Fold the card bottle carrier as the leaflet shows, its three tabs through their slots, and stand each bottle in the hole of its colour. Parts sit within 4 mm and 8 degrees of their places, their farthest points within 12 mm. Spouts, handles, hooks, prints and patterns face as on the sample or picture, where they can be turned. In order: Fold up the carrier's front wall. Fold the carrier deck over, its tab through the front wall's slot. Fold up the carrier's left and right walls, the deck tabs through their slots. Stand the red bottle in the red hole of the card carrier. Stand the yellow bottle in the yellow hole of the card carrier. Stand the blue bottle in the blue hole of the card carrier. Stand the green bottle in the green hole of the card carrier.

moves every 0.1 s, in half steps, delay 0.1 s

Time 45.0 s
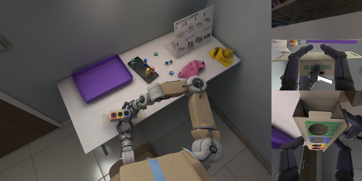C563 R487718321444583491516500401055t500464646i500536646e578655336 L487734317485526595401500484019t500518646i500482646e459725213

hold
hold
Lt500501500i500499501
Lt500513503i500487503
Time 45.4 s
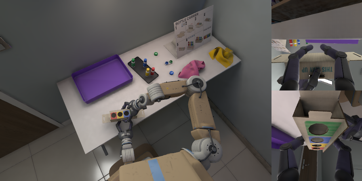C563 R487718321444583491516500401055t500464646i500536646e579655336 L487733317485526595401500484019t500518646i500482646e459725213

Lt500542502i500459503
Lt500564492i500436493
Lt500563481i500434481
Lt500542479i500452478
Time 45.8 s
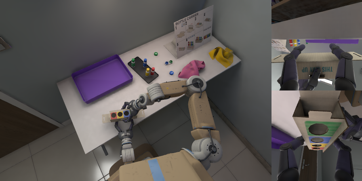C563 R487718321444583491516500401055t500464646i500536646e579655336 L487733317485526595401500484121t500571645i500433648e459725213

Lt500521485
Lt500507493
Lt500504495
Li500499499
